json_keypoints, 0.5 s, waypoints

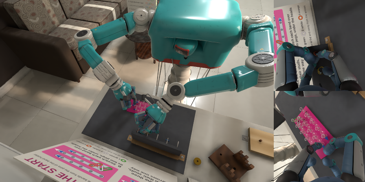R 475 -209 40, 3 52 -85, -3 -85 -52, 6, tips 0 0 123, 20 0 91, 0 19 91, -19 0 91. L 607 -143 56, 68 -53 -50, -73 -41 -55, 0, tips 0 3 121, 19 0 91, 0 -8 123, -19 0 91. Base. Camera 831 -58 649, -56 -21 -80, -27 96 -6
{"right": {"points": [470.6, -271.4, 142.0, 474.9, -198.0, 46.3, 474.1, -220.1, 32.8], "thumb": [0.0, 0.1, 123.2], "index": [19.6, 0.0, 91.1], "middle": [0.0, 19.5, 91.1], "ring": [-19.0, 0.0, 90.7]}, "left": {"points": [525.4, -79.1, 116.5, 599.9, -147.1, 50.8, 614.4, -139.0, 61.9], "thumb": [0.0, 3.2, 120.7], "index": [19.1, 0.0, 90.5], "middle": [0.0, -7.8, 122.5], "ring": [-19.1, 0.0, 90.5]}, "base": [0.0, 0.0, 0.000]}

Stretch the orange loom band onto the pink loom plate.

{"right": {"points": [471.7, -269.5, 123.0, 474.3, -197.8, 26.0, 473.3, -220.5, 12.7], "thumb": [0.0, 0.6, 123.5], "index": [19.7, 0.0, 91.0], "middle": [0.0, 19.6, 91.0], "ring": [-19.1, 0.0, 90.6]}, "left": {"points": [505.7, -76.4, 126.1, 575.9, -145.8, 57.2, 591.1, -135.5, 65.1], "thumb": [0.0, -0.7, 118.0], "index": [19.2, 0.0, 90.4], "middle": [0.0, -1.0, 118.8], "ring": [-19.2, 0.0, 90.4]}, "base": [0.1, 0.0, 0.000]}
